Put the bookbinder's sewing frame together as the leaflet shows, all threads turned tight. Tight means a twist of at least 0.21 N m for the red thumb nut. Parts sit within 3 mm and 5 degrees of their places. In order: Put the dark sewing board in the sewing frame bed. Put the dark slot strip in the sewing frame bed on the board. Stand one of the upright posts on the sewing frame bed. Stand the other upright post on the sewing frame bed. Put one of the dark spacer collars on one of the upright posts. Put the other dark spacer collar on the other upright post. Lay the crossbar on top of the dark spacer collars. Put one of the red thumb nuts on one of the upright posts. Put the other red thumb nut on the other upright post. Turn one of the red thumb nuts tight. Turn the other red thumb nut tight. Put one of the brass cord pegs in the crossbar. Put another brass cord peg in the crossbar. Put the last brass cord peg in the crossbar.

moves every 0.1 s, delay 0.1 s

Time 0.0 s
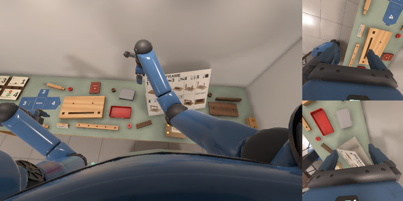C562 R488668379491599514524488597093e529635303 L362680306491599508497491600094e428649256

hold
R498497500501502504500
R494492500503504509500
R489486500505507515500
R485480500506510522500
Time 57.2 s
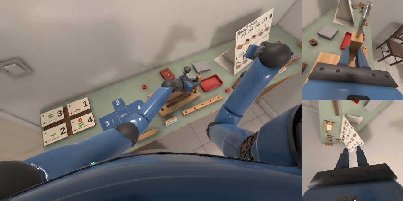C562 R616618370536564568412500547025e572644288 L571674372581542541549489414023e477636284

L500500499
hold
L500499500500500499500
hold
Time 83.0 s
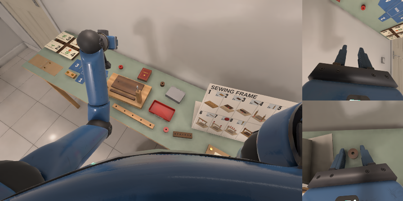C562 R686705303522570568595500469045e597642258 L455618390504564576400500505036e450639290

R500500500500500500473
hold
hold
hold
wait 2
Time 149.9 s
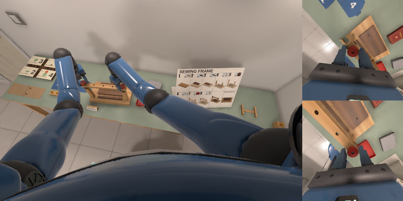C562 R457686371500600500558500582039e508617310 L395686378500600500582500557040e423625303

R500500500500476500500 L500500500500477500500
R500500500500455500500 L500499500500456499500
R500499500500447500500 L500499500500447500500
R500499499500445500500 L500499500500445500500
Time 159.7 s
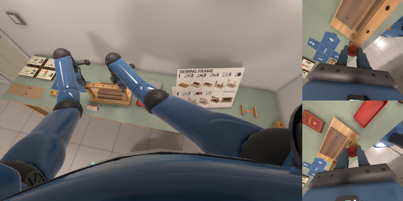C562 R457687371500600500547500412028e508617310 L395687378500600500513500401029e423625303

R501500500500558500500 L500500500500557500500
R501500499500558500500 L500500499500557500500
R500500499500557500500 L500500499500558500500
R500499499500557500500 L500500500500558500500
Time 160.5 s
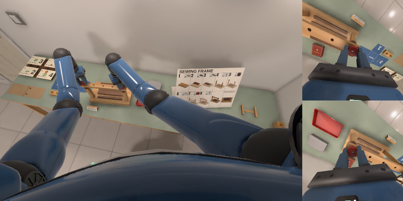C562 R457687371500600500405500470028e508617310 L395687378501600500400501505029e423625303

R500499499500558500500 L500500500500557501500
R500499499500558500500 L500500500500558500500
R500499500500557500500 L500500500501558500500
R499499500500556500500 L499500500501556500500
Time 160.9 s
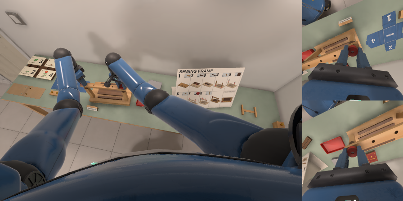C562 R457687371500600500416500554028e507617310 L395687377500600500440500580029e423625303

R499500499500547500500 L499500500501547500500
R499500500500538500500 L499500500501538500500
R500500500500535500500 L500499500500535500500
R500500501500533501500 L500499500500532500500
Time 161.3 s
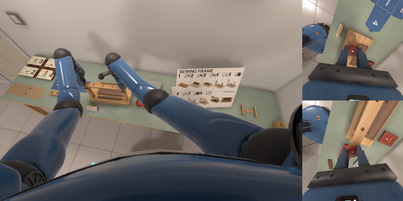C562 R457687371500600500465500593028e507617310 L394687378500600500500500600029e423625303

R500500501500522500500 L500500499500521500500
L500499499500510500500
hold
hold
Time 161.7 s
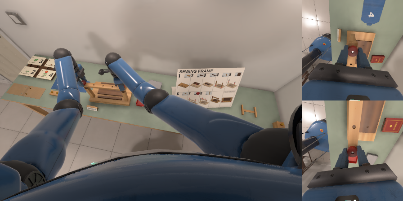C562 R457687371500600500487500599029e507617310 L394687378500600500522500598029e423625303

R500499501501503501515 L500499498500503500515
hold
hold
R500499501500502500500
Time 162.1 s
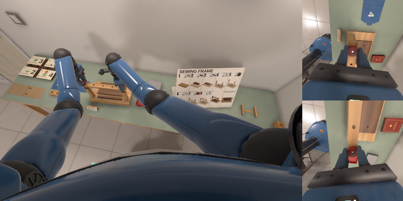C562 R457687370500600500487500599030e508618309 L395687378500600501523499597029e423625303

R500500500
hold
R500493499 L501494500500500500500
R500480499500498500500 L500482501500499500500
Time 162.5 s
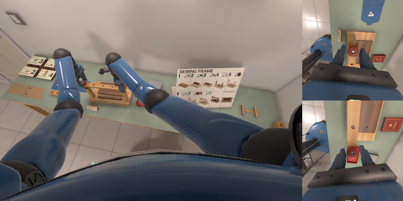C562 R457687371500600500489500599044e508618310 L395686377500600500524500597044e424625303

R510477497501500500500 L493478497501499503500
R527484495503506500500 L481482489503501508500
R542492492504510501486 L473487483505502513500
R552497490506513502500 L465490479506504518500
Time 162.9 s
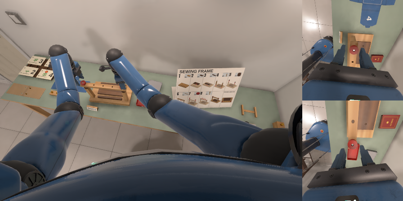C562 R464679369499600503494497600044e516628303 L389678374492600504525498597044e424630297

R560500489506516503500 L458494475507505521500
R563501489506517503500 L456496474508505522500
R562502490506517502500 L456496474508506522500
R562502491507517502500 L455496474507506522500
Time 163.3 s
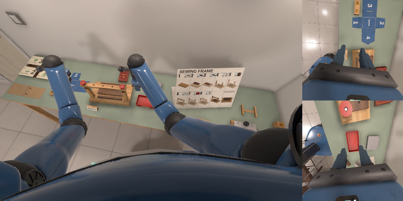C562 R490678365496599513518488598030e533643290 L371676364462591517533496594044e427641282

R563502491507517502500 L456496475507506522500
R563502490507517502500 L461496477507505521500
R563501490507517502500 L467495480506504518500
R563501490506517502500 L476496486505503513500
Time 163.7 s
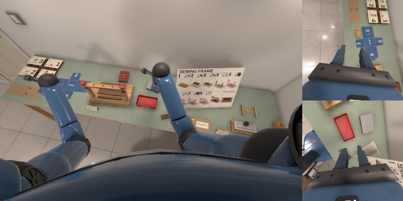C562 R517679361497597525542479588030e547650275 L353674353438573529541499591044e430647268

R562501490506517502500 L484498491503502509500
R562502490507516502500 L492499495
R563502491507516502500
R563501491507517502500
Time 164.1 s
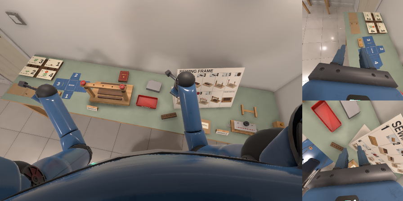C562 R545679357500594534564473572030e553653261 L347673350431565533544500590044e431648265

R563501490507517503500
R563501490507517503500
R563501490506517502500
R563501490506517502500
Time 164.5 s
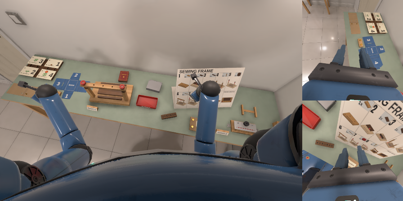C562 R572680352505590543581471551030e553653253 L347673350432565533544500590044e431648265

R563501490507517502500
R564501490507517502500
R564501490507517502500
R564501490506517502500
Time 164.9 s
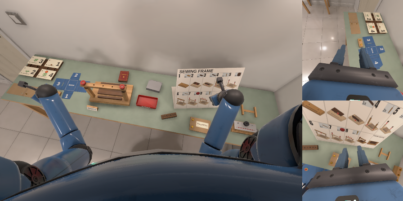C562 R600680348514586550592471525030e553653253 L347673350432565533544500590044e431648265

R564501490506517502500
R565500490507517502500
R564501489507517502500
R564501489507517502500
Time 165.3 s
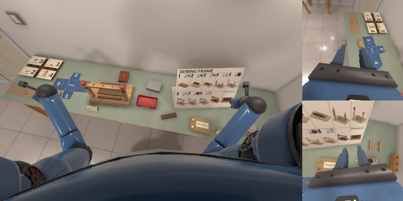C562 R628680343523581554596473498030e559652259 L347673350432565533544500590044e431648265

R565500489507517502500
R565500489506517503500
R565501489506517503500
R565501489507517502500
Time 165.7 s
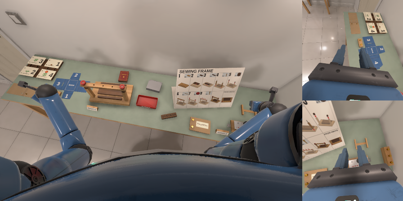C562 R656680338533577554594480471030e572650265 L347673350432565533544500590044e431648265

R564500488507517502500
R564500488506517503500
R564500488506517503500
R564500488507517502500
